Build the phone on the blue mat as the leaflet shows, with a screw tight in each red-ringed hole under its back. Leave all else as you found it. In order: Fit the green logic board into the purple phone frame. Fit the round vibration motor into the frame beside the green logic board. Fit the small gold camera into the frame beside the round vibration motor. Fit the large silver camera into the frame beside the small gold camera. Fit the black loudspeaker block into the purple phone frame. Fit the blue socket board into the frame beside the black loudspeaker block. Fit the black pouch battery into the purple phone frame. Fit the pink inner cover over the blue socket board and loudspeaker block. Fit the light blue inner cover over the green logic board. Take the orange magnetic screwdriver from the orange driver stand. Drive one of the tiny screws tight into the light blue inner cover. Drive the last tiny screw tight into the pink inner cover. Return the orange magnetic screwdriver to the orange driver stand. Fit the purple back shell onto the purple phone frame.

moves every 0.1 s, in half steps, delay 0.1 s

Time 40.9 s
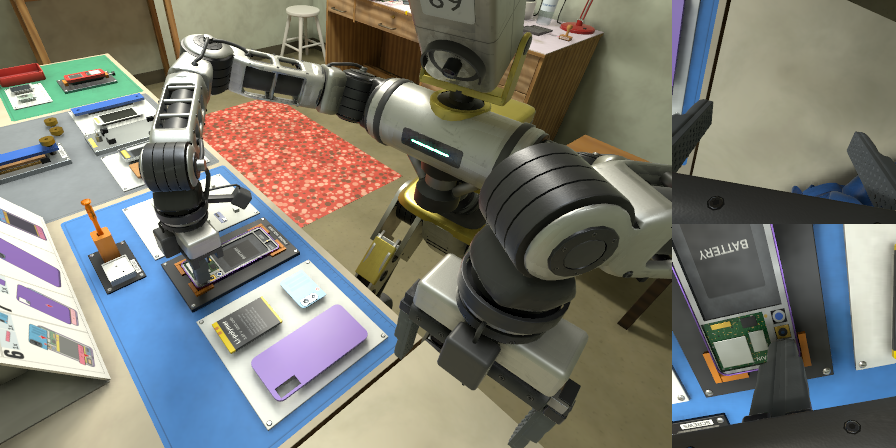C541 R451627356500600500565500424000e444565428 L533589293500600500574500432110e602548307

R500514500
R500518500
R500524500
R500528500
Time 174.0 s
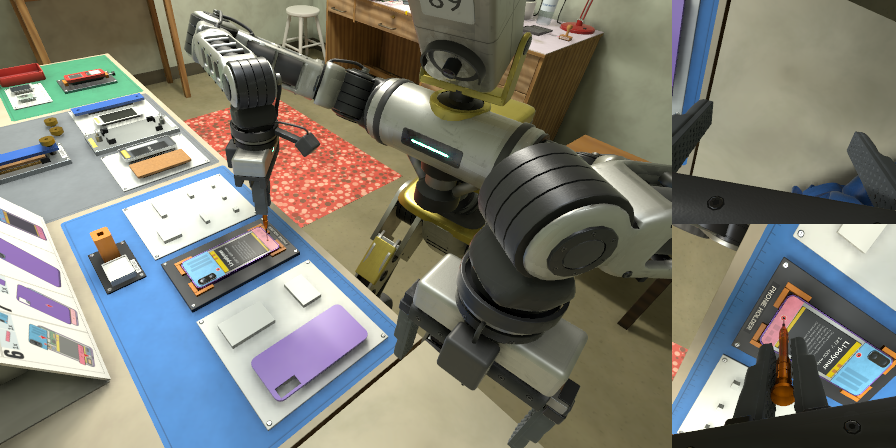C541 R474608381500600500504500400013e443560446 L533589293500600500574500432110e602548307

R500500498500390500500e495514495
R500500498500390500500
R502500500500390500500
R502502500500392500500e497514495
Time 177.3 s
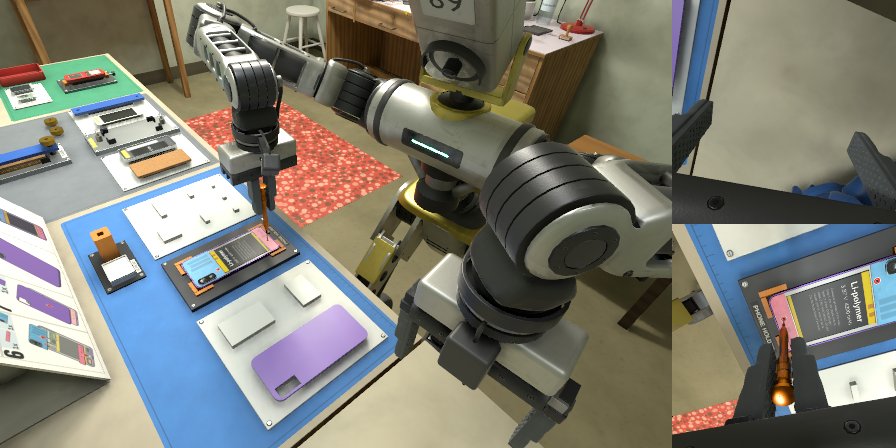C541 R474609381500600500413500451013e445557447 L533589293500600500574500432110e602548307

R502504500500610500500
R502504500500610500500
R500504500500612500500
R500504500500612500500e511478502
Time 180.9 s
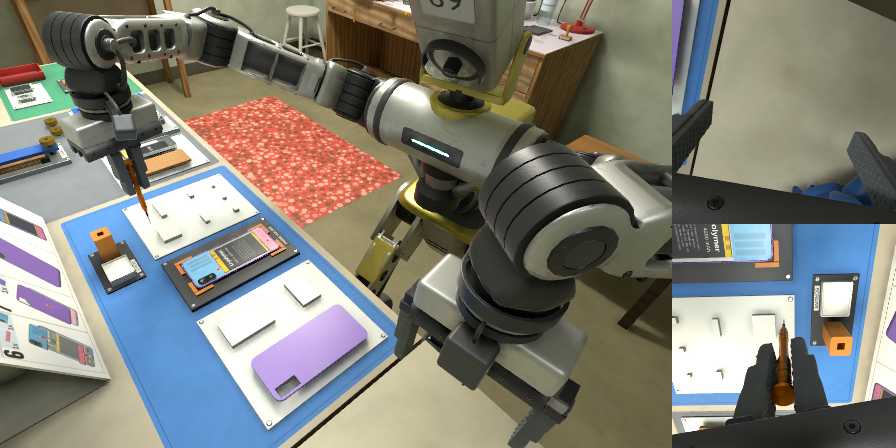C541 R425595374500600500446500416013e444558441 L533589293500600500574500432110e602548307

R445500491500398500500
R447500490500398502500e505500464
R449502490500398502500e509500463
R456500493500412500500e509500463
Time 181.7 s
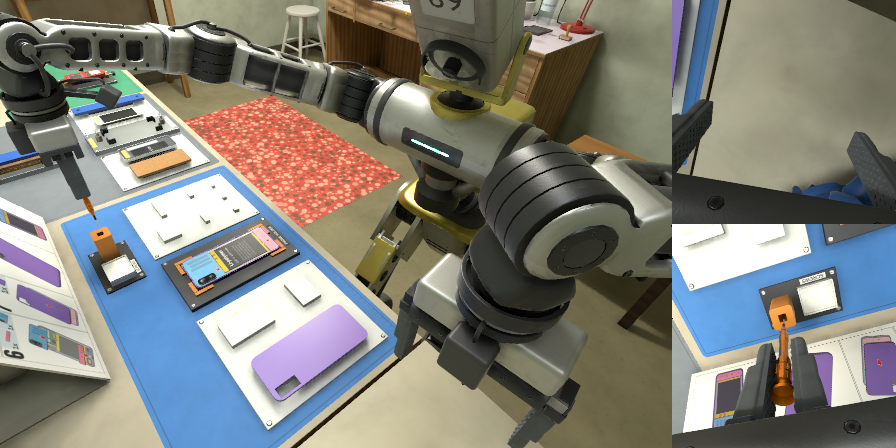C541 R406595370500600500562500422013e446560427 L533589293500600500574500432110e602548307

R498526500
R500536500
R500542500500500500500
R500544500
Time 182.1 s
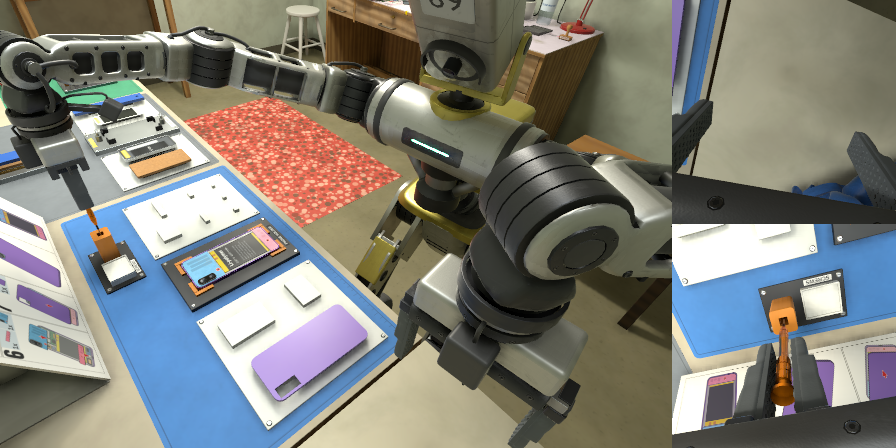C541 R405602370500600500564500423013e445563428 L533589293500600500574500432110e602548307

R500546502
R500538500
R500526500
R500516500
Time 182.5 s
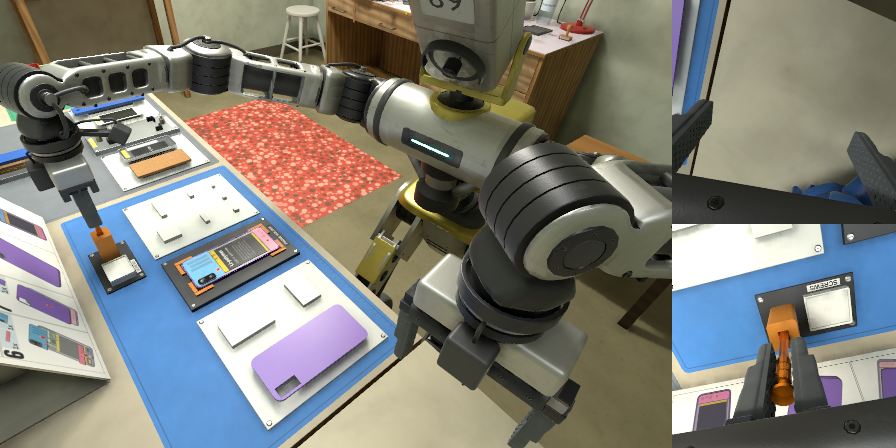C541 R405610370500600500564500423013e443567431 L533589293500600500574500432110e602548307

R500508500500500500527
hold
hold
hold
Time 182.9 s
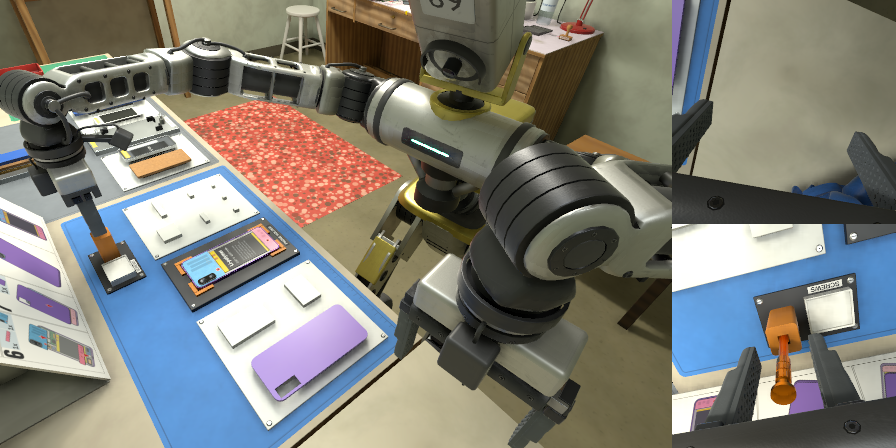C541 R405612370500600500564500423040e443568431 L533589293500600500574500432110e602548307

hold
hold
R507500507
R519500512
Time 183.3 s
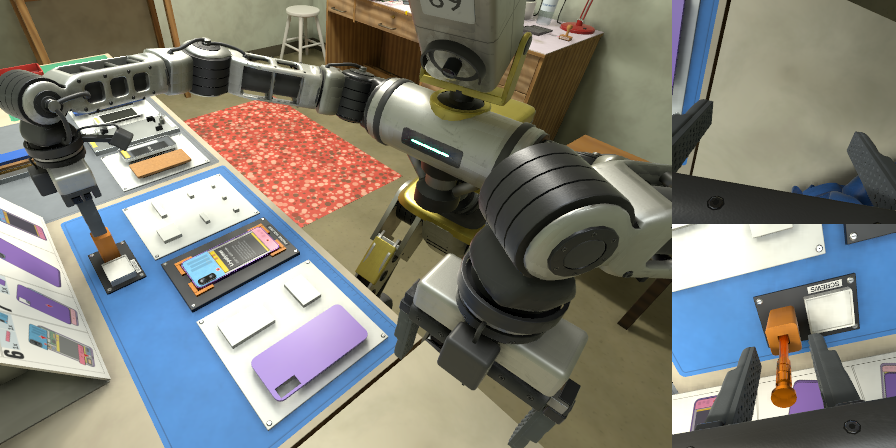C541 R405612370500600500564500423040e443568431 L533589293500600500574500432110e602548307

R532500516
R545500511500500500504
R558502492
R567506470500500500506
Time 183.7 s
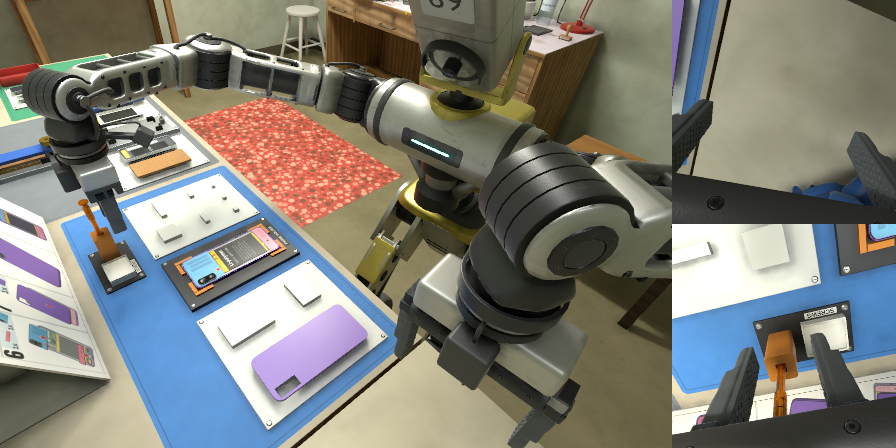C541 R414612373500600500564500423044e442568438 L533589293500600500574500432110e602548307

R577510458e504490481
R584510452500500498506
R586508452
R586510452500498500505
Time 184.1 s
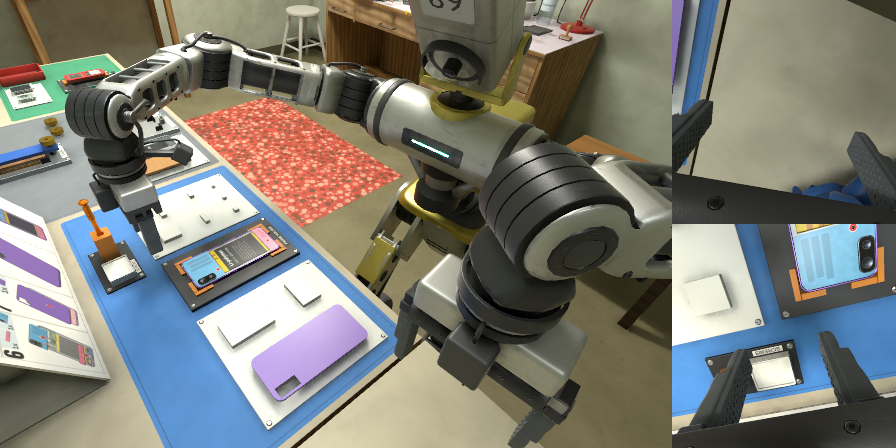C541 R431614363500600500564500423056e442567435 L533589293500600500574500432110e602548307

R586510452
R586510450500500498505
R586510450
R586510452500500500506e521492445
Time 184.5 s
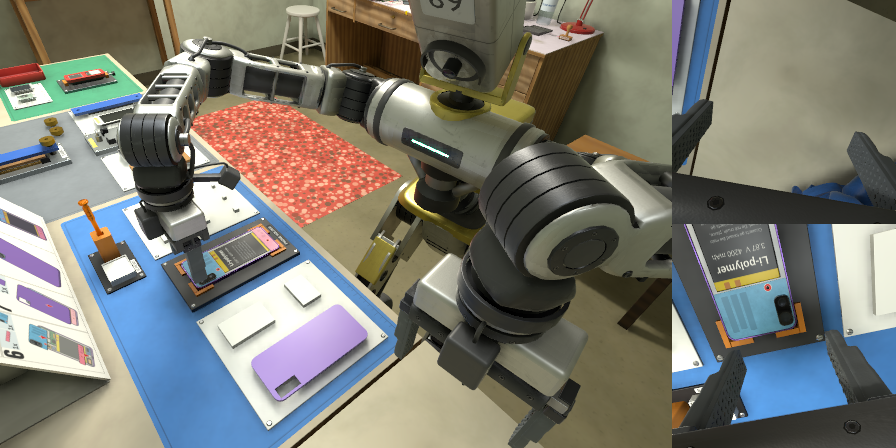C541 R448616354500600500565500424066e445566426 L533589293500600500574500432110e602548307

R586508452500500500500e525490444
R586508452500500500505e529494441
R586510450e533498440
R584510450500500498505e538500437
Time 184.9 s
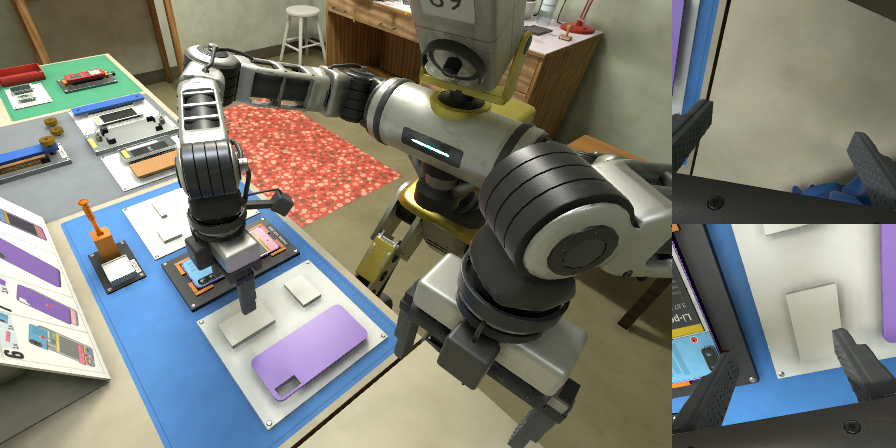C541 R470618342499600500565501424077e450565413 L533589293500600500574500432110e602548307

R584510452
R585510454500500500504
R575508458
R562506463
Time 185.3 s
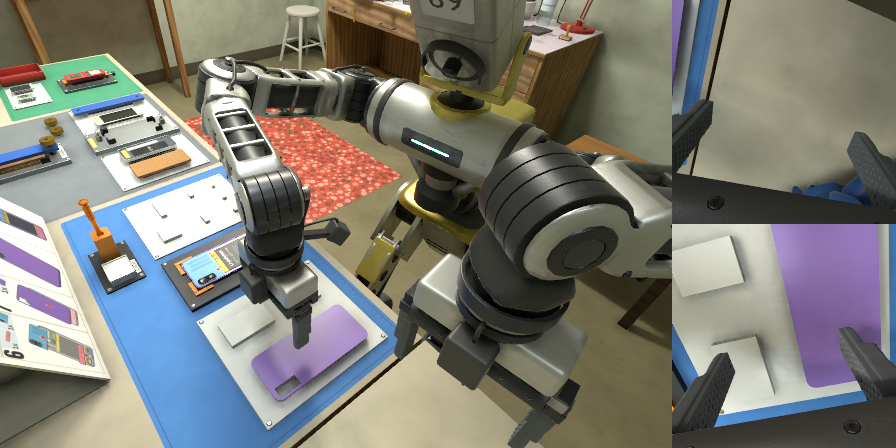C541 R488621331500600501565501424086e460565399 L533589293500600500574500432110e602548307

R546504474
R531504483
R514506491
R504508497
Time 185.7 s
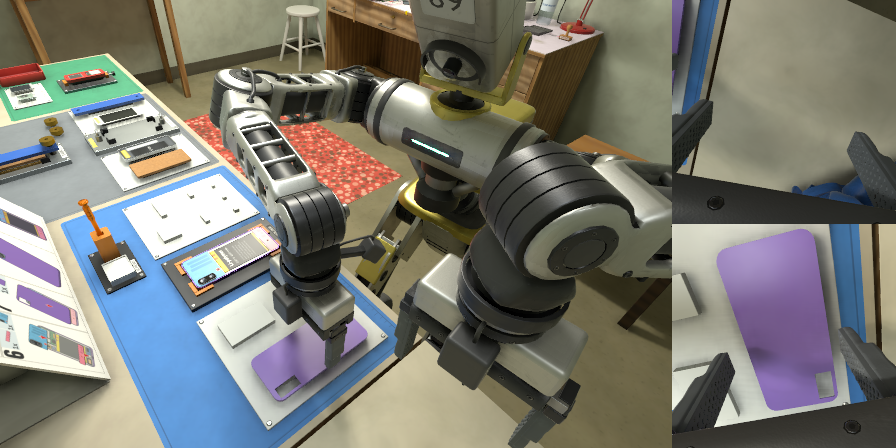C541 R497621326500600501564501424086e467566392 L533589293500600500574500432110e602548307

hold
hold
hold
R500514500
R500528500
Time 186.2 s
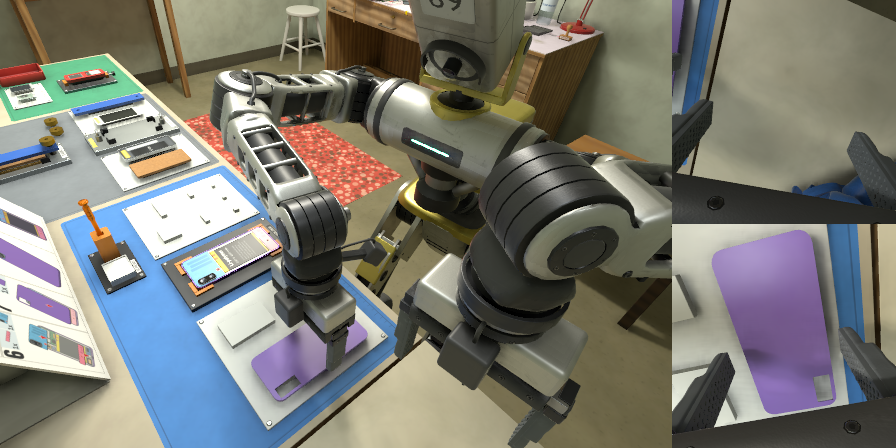C541 R497622326500600500565500424086e467566391 L533589293500600500574500432110e602548307

R498528502
R498518500
R500508500
hold
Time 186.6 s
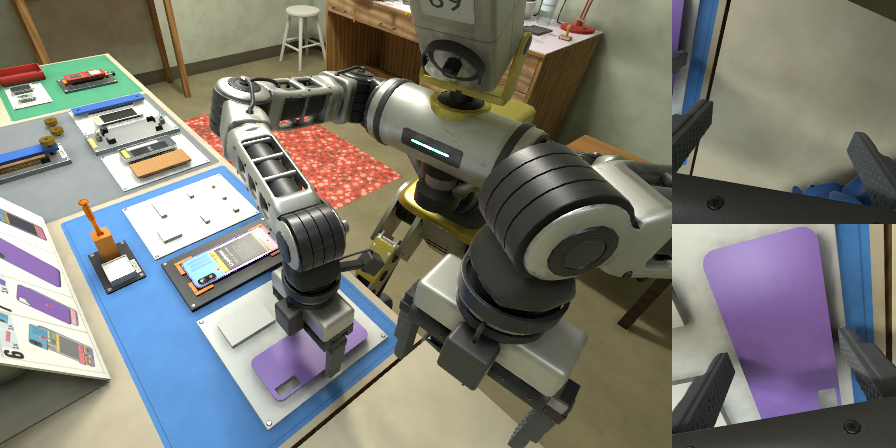C541 R497627326500600500565500424086e466569391 L533589293500600500574500432110e602548307

hold
R500500500500500500486
hold
hold
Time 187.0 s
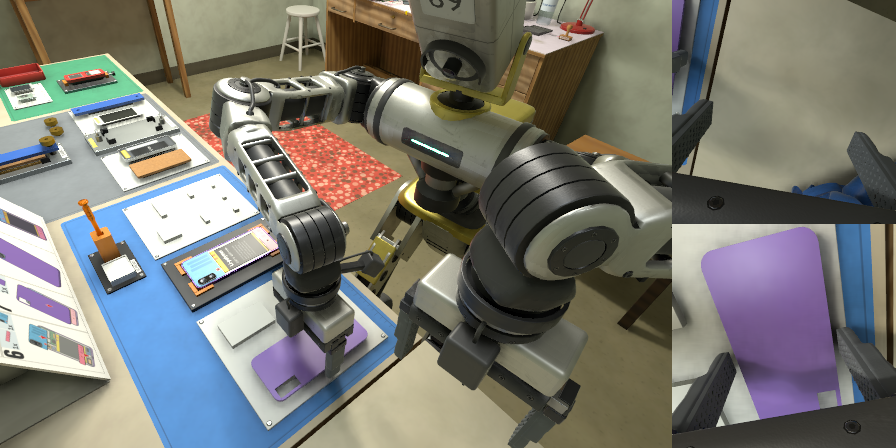C541 R497628326500600500565500424075e466569391 L533589293500600500574500432110e602548307

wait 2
R500496500
R500492500
R500486500
R500484500
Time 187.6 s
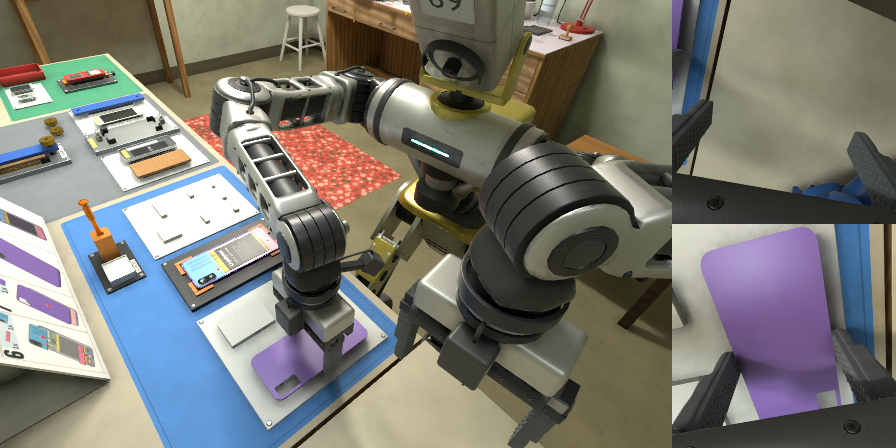C541 R497627326500600500565500424075e466569391 L533589293500600500574500432110e602548307

R500486500
R500490498
hold
R500500500
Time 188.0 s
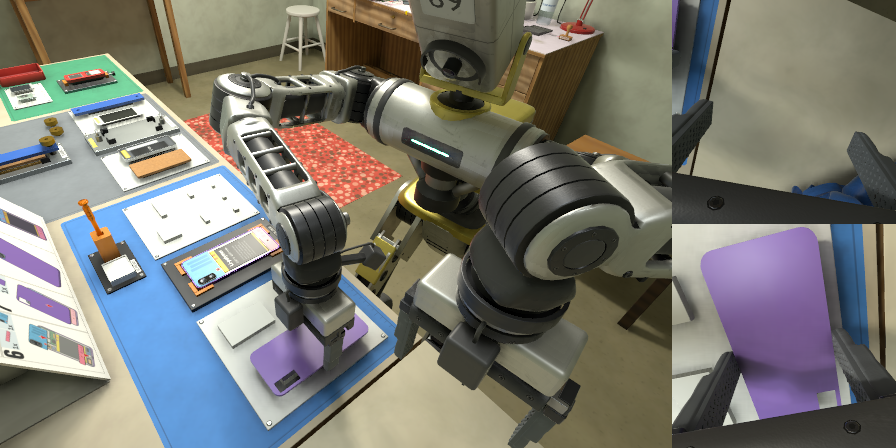C541 R497624326500600500565500424075e467567391 L533589293500600500574500432110e602548307

hold
hold
R485498517
R469494537
R452494555e450486557
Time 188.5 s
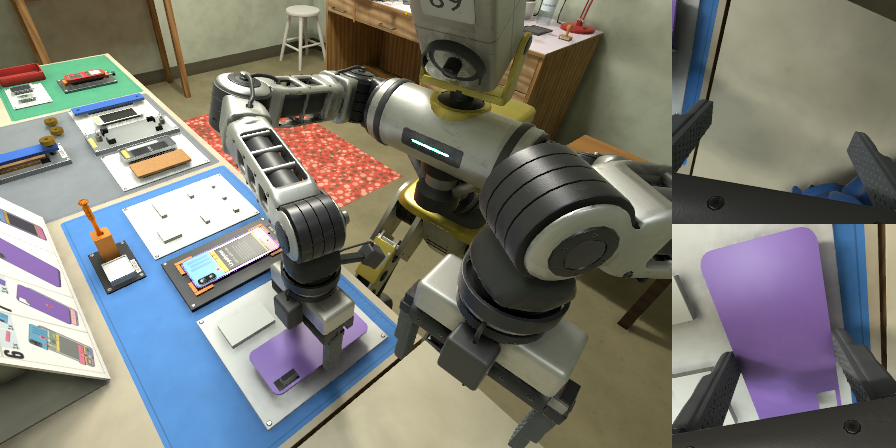C541 R496624327500600500565501424075e465567392 L533589293500600500574500432110e602548307

R444498567
R439500572
R438500574
R438500574
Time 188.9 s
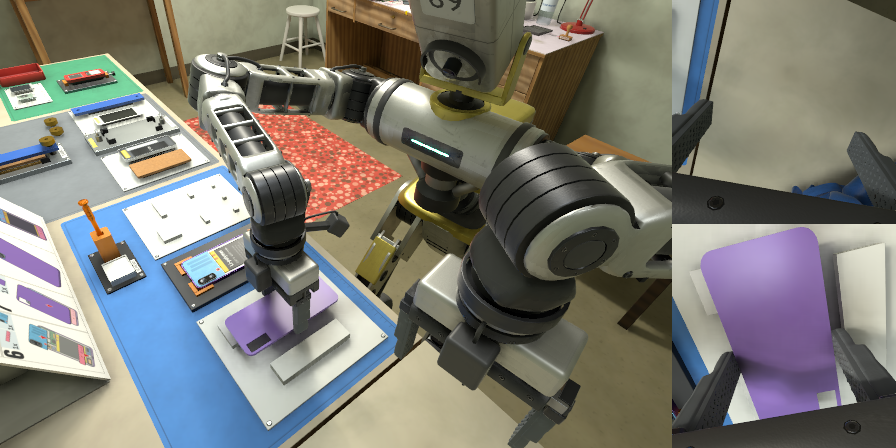C541 R486623339500600500565500424075e454565407 L533589293500600500574500432110e602548307

R439500572
R439500572
R441502569e474502583
R447504562
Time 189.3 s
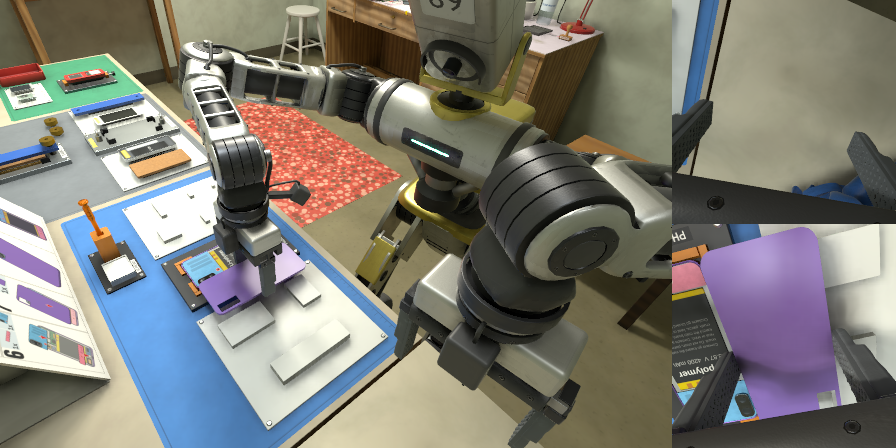C541 R471623357500600500565500424075e445567425 L533589293500600500574500432110e602548307

R456504552
R467506539
R479506525500500500500
R490508512
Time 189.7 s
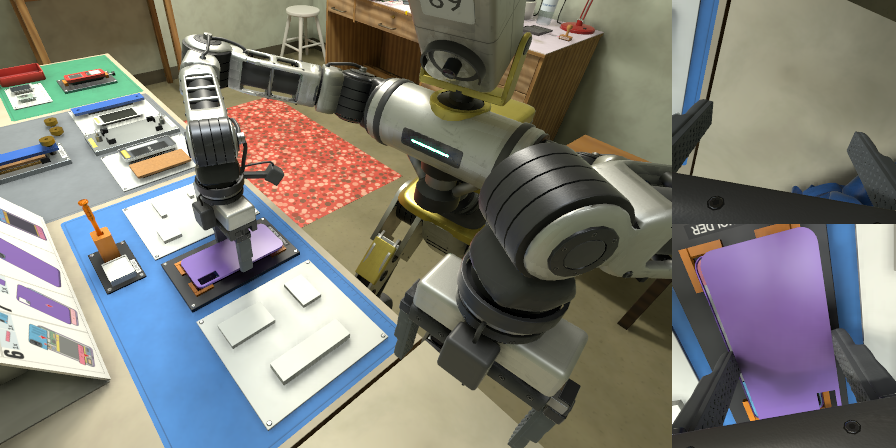C541 R461624369500600500565500424075e442568439 L533589293500600500574500432110e602548307

R496508503
R500506500
R500502500
hold
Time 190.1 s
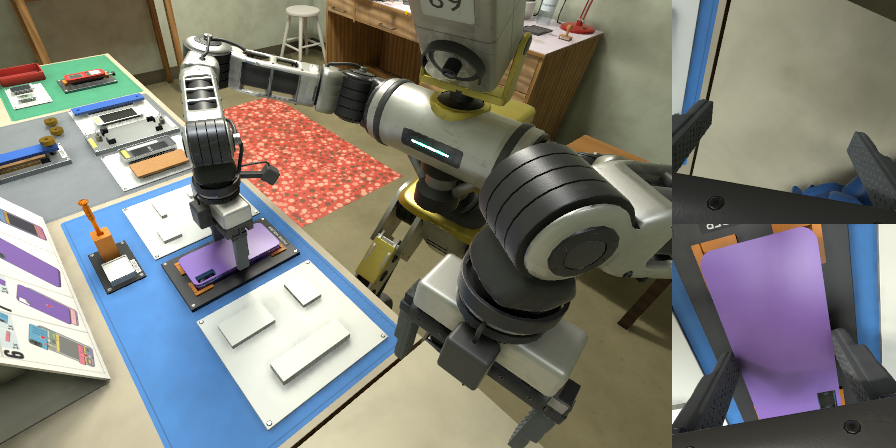C541 R459626371500600500565500424075e441569441 L533589293500600500574500432110e602548307

hold
R500502500
R500506500
R500508500
R500506498500500500510
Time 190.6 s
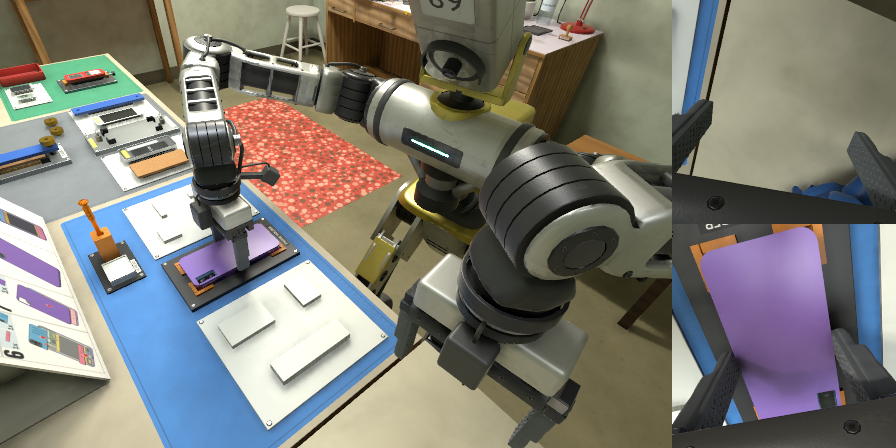C541 R459627371500600500565500424075e441570441 L533589293500600500574500432110e602548307

R500504500500500500508
hold
R500500500
hold
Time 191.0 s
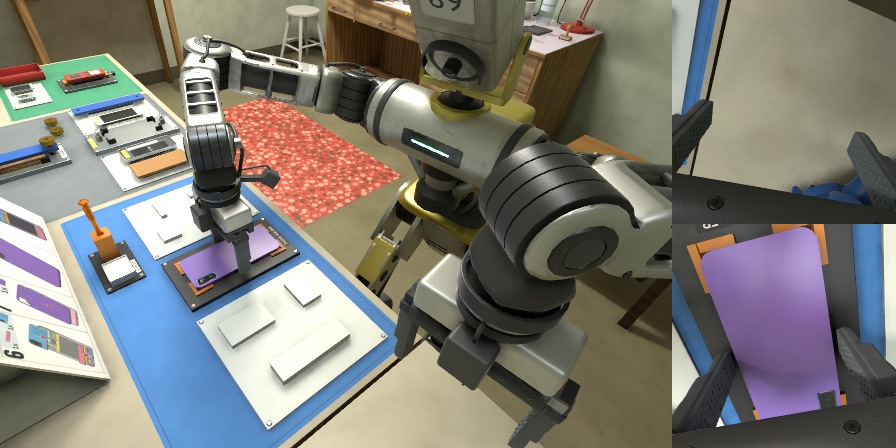C541 R459628371500600500565500424083e441570441 L533589293500600500574500432110e602548307

hold
R500492500
R500488500500500500460
R500490500500500500460
R500496500500500500468
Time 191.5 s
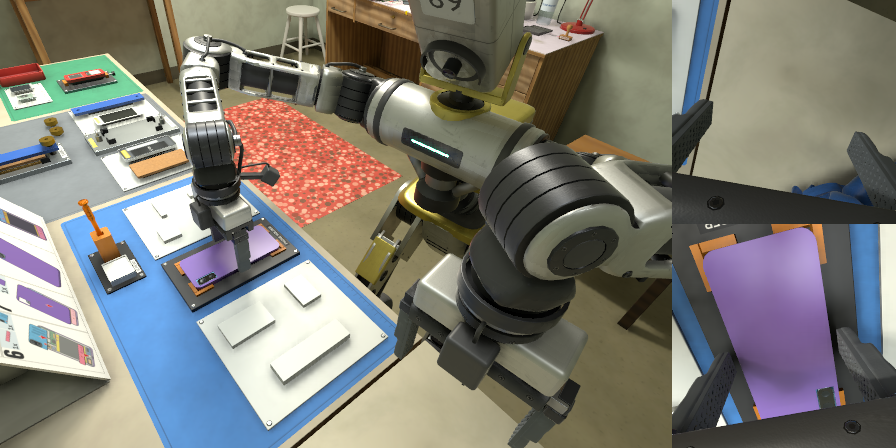C541 R459626371500600500565500424072e441569441 L533589293500600500574500432110e602548307

hold
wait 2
R500502500
R500504500
R500508500
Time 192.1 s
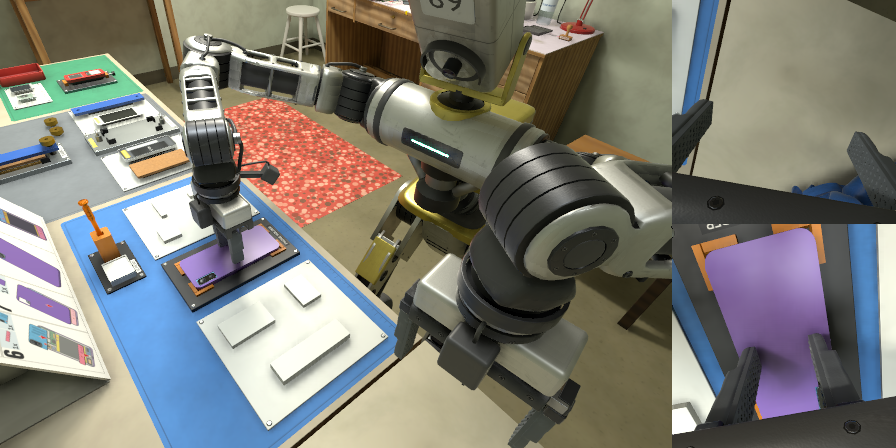C541 R459626371500600500565500424040e441569441 L533589293500600500574500432110e602548307

R500516500
R500522500
R500530500
R500536500
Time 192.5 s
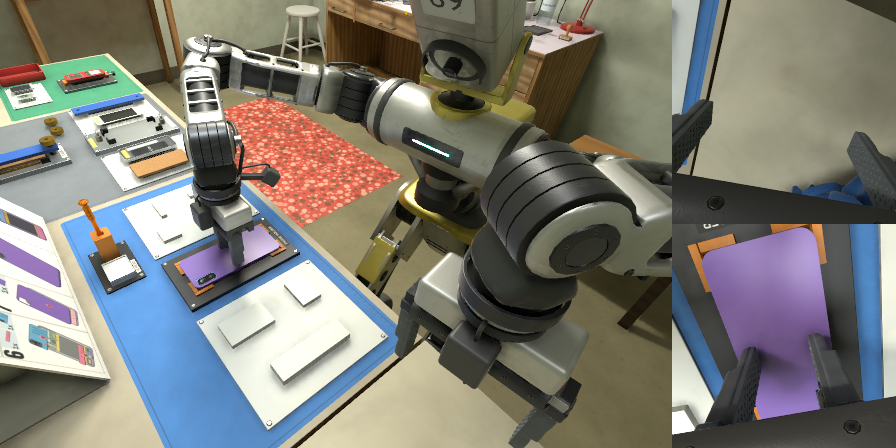C541 R459627371500600499565500424040e441570441 L533589293500600500574500432110e602548307

R500536500
hold
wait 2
R500516500
R502496502502500498516
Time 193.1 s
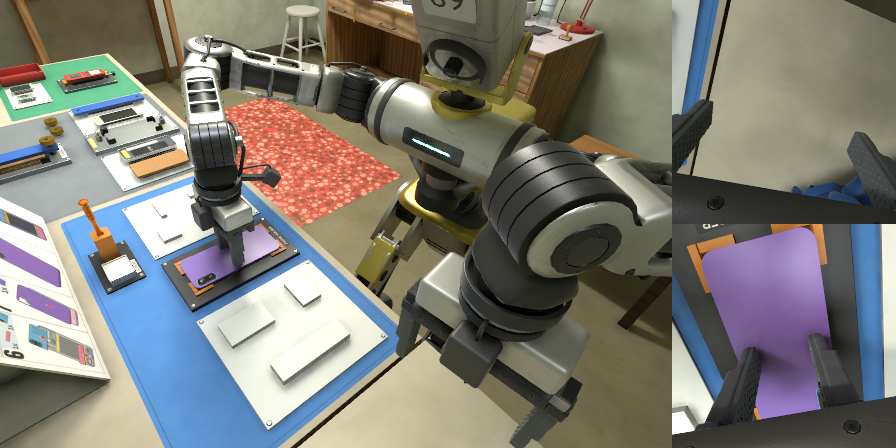C541 R459627371499600499565500424040e441570441 L533589293500600500574500432110e602548307

R510476508e504482507
R520456516498500500529
R532438526
R537430533500500500519
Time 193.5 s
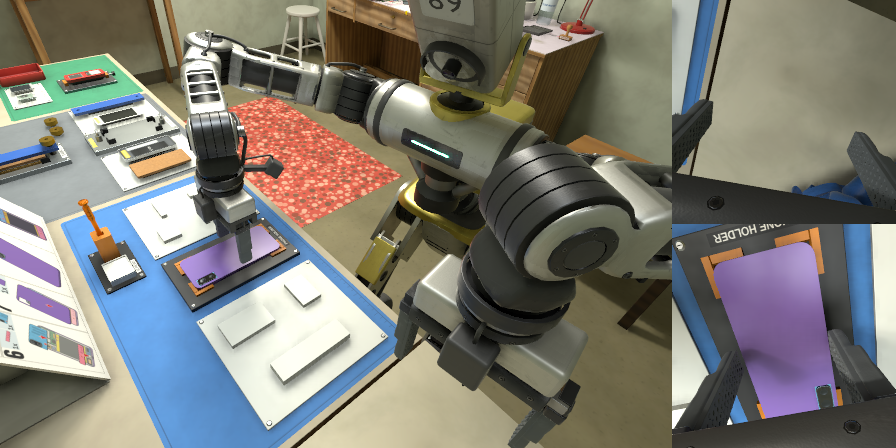C541 R461623372500600500565500424070e442567442 L533589293500600500574500432110e602548307

R535434532
R530446525502500500507
R520464516
R512480510
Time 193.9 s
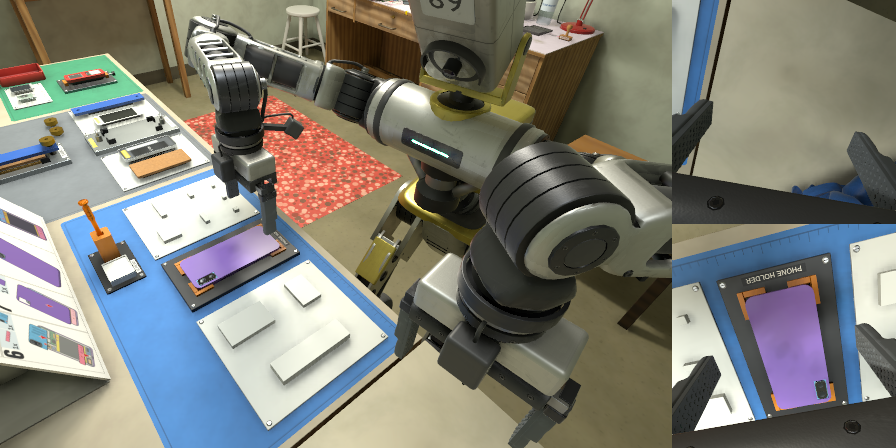C541 R469608379500600500565500424110e443562446 L533589293500600500574500432110e602548307

R507492505
R502498502
hold
hold
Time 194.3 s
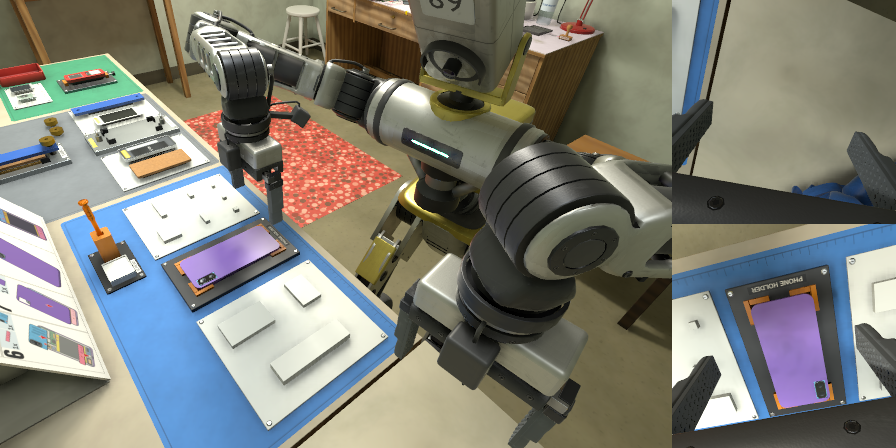C541 R471605381500600500565500424110e443561446 L533589293500600500574500432110e602548307

hold
hold
hold
hold
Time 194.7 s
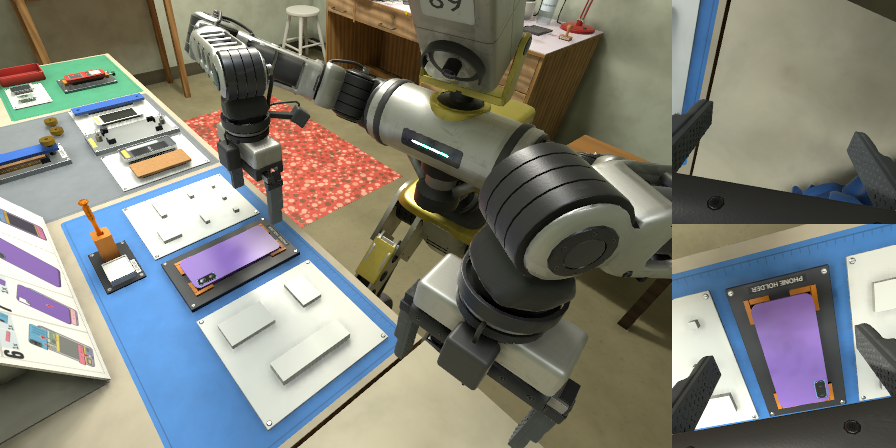C541 R471605380500600500565500424110e443561446 L533589293500600500574500432110e602548307

hold
hold
hold
hold
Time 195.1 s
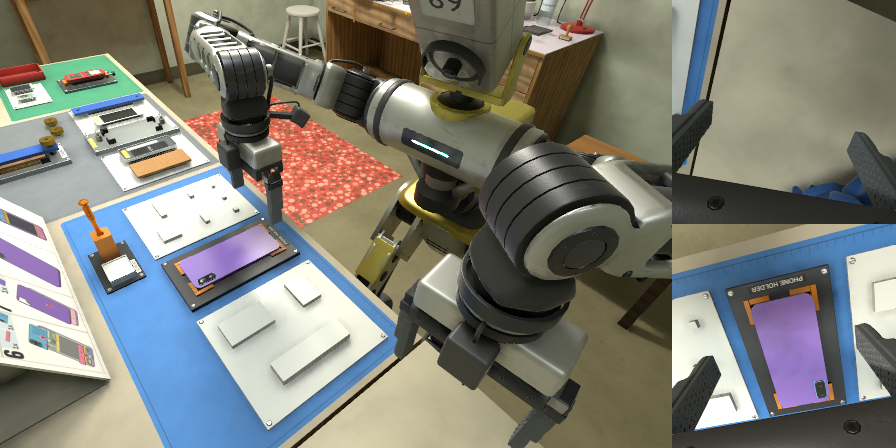C541 R471605380500600500565500424110e443561446 L533589293500600500574500432110e602548307

done
